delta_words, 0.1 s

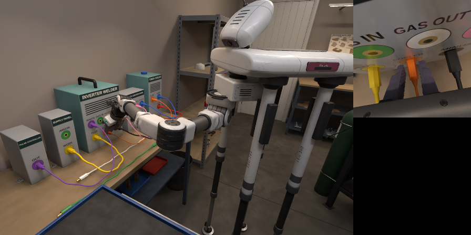R -346 470 900, -49 82 28, 49 -1 87, 24. Base. Camera 558, 1 39 92, 100 -3 0

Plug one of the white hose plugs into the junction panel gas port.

R right 6 up 13 near 2 tipaway 0 B500500500
